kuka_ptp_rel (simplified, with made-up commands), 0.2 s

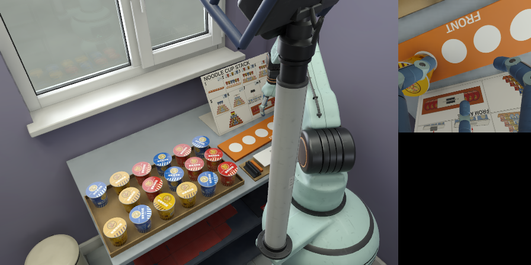R joints 32 55 77 2 44 -76, 511 -330 124, 1 -2 -100, 74 67 0, 91, tips 0 -54 147, 46 27 146, -46 27 146. Torso joints 322. Base. Camera -343 583 1014, 65 -39 -65, -55 -84 -4

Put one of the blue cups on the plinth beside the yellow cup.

PTP_REL {A1 -5.17, A2 -2.83, A3 6.09, A4 -0.37, A5 -3.20, A6 18.80}
GRIP(91.4)
